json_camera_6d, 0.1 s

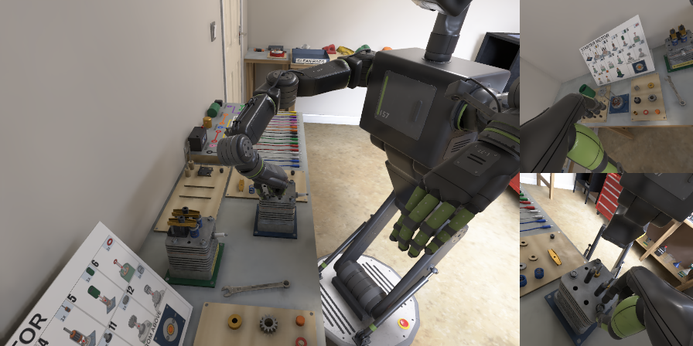R 24 61 838, -7 72 69, 94 -18 29, 6, tips 14 32 124, 15 63 125, 7 44 65, -10 41 58, -22 41 53. L 253 79 450, -2 82 56, 90 -23 36, 96, tips 15 12 123, 21 -106 124, 4 -106 125, -13 -107 122, -28 -104 102. Base. Camera 652, 2 -83 -56
{"right": {"position": [0.024, 0.061, 0.838], "rotation": [-0.336, -0.672, 0.660, 0.939, -0.184, 0.291], "gripper": 0.006, "thumb": [0.014, 0.032, 0.124], "index": [0.015, 0.063, 0.125], "middle": [0.007, 0.044, 0.065], "ring": [-0.010, 0.041, 0.058], "little": [-0.022, 0.041, 0.053]}, "left": {"position": [0.253, 0.079, 0.450], "rotation": [-0.429, -0.518, 0.740, 0.903, -0.227, 0.364], "gripper": 0.096, "thumb": [0.015, 0.012, 0.123], "index": [0.021, -0.106, 0.124], "middle": [0.004, -0.106, 0.125], "ring": [-0.013, -0.107, 0.122], "little": [-0.028, -0.104, 0.102]}, "base": [0.000, 0.000, 0.000]}

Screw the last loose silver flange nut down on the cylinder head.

{"right": {"position": [0.022, 0.060, 0.839], "rotation": [-0.345, -0.673, 0.654, 0.935, -0.186, 0.302], "gripper": 0.008, "thumb": [0.015, 0.031, 0.124], "index": [0.015, 0.062, 0.125], "middle": [0.006, 0.044, 0.070], "ring": [-0.010, 0.040, 0.062], "little": [-0.021, 0.040, 0.055]}, "left": {"position": [0.253, 0.078, 0.451], "rotation": [-0.429, -0.518, 0.741, 0.903, -0.228, 0.364], "gripper": 0.096, "thumb": [0.015, 0.012, 0.123], "index": [0.021, -0.106, 0.124], "middle": [0.004, -0.106, 0.125], "ring": [-0.013, -0.107, 0.122], "little": [-0.028, -0.104, 0.102]}, "base": [0.000, 0.000, 0.000]}
